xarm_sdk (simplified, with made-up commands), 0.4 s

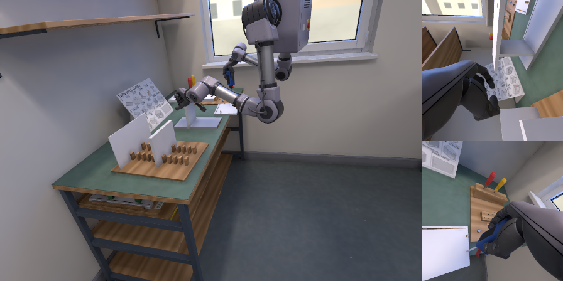R 469 -377 1014, 0 -1 -100, 95 -31 0, 35, tips 15 20 124, 22 69 126, 5 70 126, -13 68 122, -31 63 109. L 480 245 1026, 80 20 -57, -38 90 -21, 6, tips 16 -31 108, 22 -62 110, 5 -43 74, -11 -40 66, -27 -38 59. Base. Camera -272 1140 1417, 47 -75 -47, -87 -48 -11
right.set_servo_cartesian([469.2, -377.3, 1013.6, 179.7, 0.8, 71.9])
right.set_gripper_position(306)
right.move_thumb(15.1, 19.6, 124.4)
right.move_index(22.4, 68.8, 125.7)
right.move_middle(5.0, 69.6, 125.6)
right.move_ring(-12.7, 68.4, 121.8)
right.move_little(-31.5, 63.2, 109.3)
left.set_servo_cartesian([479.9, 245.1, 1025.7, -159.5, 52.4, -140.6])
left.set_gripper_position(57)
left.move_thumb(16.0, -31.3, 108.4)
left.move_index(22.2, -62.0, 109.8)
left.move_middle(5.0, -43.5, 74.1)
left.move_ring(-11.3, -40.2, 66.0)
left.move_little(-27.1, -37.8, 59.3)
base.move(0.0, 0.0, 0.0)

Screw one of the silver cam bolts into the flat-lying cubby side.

right.set_servo_cartesian([467.1, -377.1, 1003.2, 179.9, 0.9, 71.9])
right.set_gripper_position(176)
right.move_thumb(20.7, 60.6, 109.3)
right.move_index(21.4, 46.5, 118.6)
right.move_middle(5.0, 55.6, 120.6)
right.move_ring(-13.7, 62.8, 120.1)
right.move_little(-31.9, 63.5, 109.3)
left.set_servo_cartesian([479.5, 245.3, 1025.6, -159.6, 52.4, -140.7])
left.set_gripper_position(60)
left.move_thumb(16.1, -30.8, 108.4)
left.move_index(22.3, -62.1, 110.2)
left.move_middle(5.0, -43.5, 74.2)
left.move_ring(-11.4, -40.1, 65.7)
left.move_little(-27.1, -37.7, 59.4)
base.move(0.1, -0.1, 0.0)
